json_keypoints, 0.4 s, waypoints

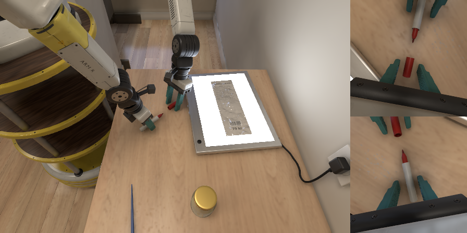R 481 198 15, 0 25 -97, 100 0 0, 44. L 482 337 15, 0 -26 -97, -100 0 0, 44. Camera 876 -18 646, -44 40 -80, 69 72 -1
{"right": {"points": [481.8, 167.0, 130.8, 449.4, 197.4, 14.8, 513.5, 197.7, 14.7]}, "left": {"points": [481.1, 367.7, 130.8, 449.6, 337.0, 14.7, 513.5, 336.9, 14.9]}}

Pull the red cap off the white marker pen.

{"right": {"points": [481.2, 164.4, 157.1, 447.2, 195.6, 41.2, 515.4, 195.8, 41.3]}, "left": {"points": [480.9, 369.8, 157.4, 447.4, 339.2, 41.3, 515.3, 339.1, 41.6]}}
